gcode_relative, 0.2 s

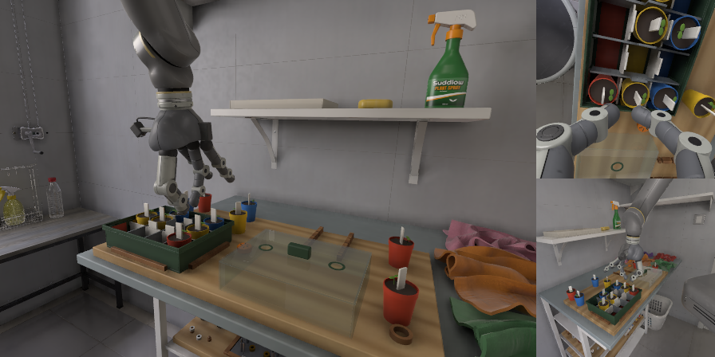R 402 262 146, 10 9 -99, 69 71 14, 13, tips 0 -19 175, 30 124 157, 0 17 178, -30 122 160. Base. Camera 326 -269 294, 42 89 -19, 91 -42 3

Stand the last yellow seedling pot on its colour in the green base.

G91 G1 X39.5 Y27.9 Z3.7 A0.2 B-0.2 C14.2 S13.4
